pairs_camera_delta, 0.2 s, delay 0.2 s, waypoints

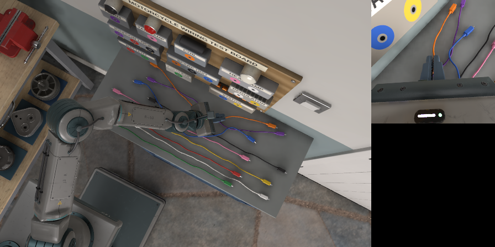R 129 -21 1311, 73 -7 68, 23 96 -15, 2. Base. Camera 1335, 0 -16 -99

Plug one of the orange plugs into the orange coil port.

position x=-9 y=+44 z=-27 rotation rx=-0.1 ry=-0.3 rz=-1.1 grip=-2 | base forward=+0 left=+0 turn_left=+0.0
